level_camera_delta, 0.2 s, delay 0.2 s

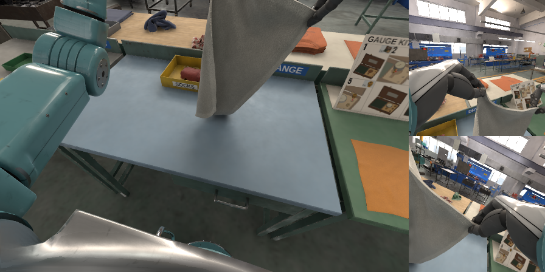R 249 138 447, -23 89 40, 32 -32 89, 0, tips 16 35 125, 22 49 125, 5 48 126. L 34 17 529, 80 61 0, -28 38 -88, 0, tips 15 -37 126, 22 -51 126, 3 -51 126. Base. Head 15 53. Camera 1396, 0 80 60, 100 0 0

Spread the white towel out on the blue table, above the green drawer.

R547449538498492472501t501515495i499492497m500496498 L513525533498498493500t501489497i498506498m500503499 B500500500 E499500
